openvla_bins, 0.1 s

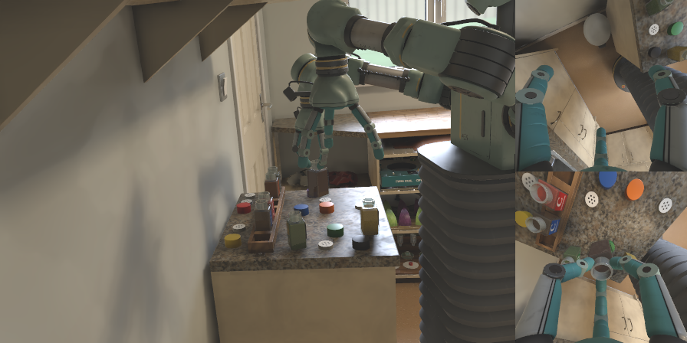R 155 -25 1331, 10 95 28, 98 -5 -18, 27, tips 0 -20 147, 19 12 146, -19 11 146. L 153 -39 973, 10 95 28, -5 -28 96, 142, tips 0 82 147, 71 -41 147, -71 -41 147. Base. Camera 568, -10 -95 -28

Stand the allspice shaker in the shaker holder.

110 132 120 130 149 135 21 128 128 128 128 128 128 128 128 128 128 128 128 128 128 128 255 128 128 128 128 128 128 128 128 128 128 128 128
